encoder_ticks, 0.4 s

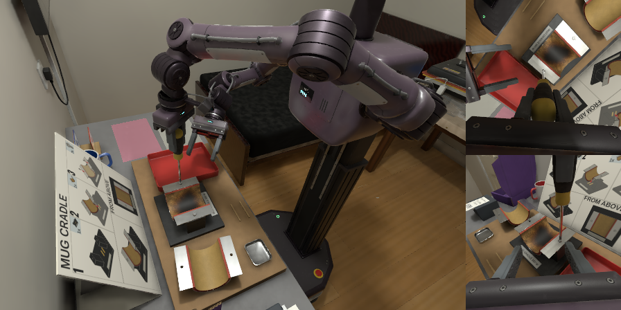R joints -14 45 -4 132 -41 -18 -132, 443 -100 169, 59 66 -46, 74 -67 -1, 70. L joints 121 -9 -120 67 -70 42 112, 524 -70 261, 0 0 -100, 80 60 -1, 29. Torso joints 782. Base. Camera 666 485 735, -37 -64 -67, -90 44 8
1887,2561,2000,3553,1577,1845,551,70,3427,1942,687,2805,1251,2524,3323,29,782,0,0,2048

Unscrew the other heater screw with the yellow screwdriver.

1887,2561,1999,3552,1577,1845,551,70,3499,1918,581,2857,1414,2607,2816,0,783,0,0,2048
